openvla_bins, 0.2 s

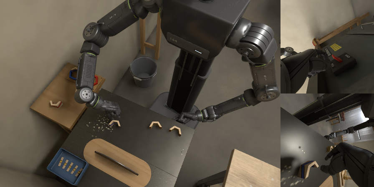R -123 117 966, 22 82 52, 94 -32 10, 9, tips 13 24 105, 13 55 106, 5 36 62, -8 34 55, -18 33 50. L 218 186 1103, -66 75 -10, 72 59 -35, 0, tips 28 -65 79, 24 -92 102, 4 -33 53, -8 -31 49, -19 -31 46. Base. Camera 1878, -2 -49 -87

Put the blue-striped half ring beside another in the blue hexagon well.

128 128 128 128 128 128 29 128 128 128 128 128 128 128 128 128 128 128 128 128 128 128 128 128 128 128 128 128 0 128 128 128 128 128 128 128 128 128 128 128 128 128 128 128 128 128 128
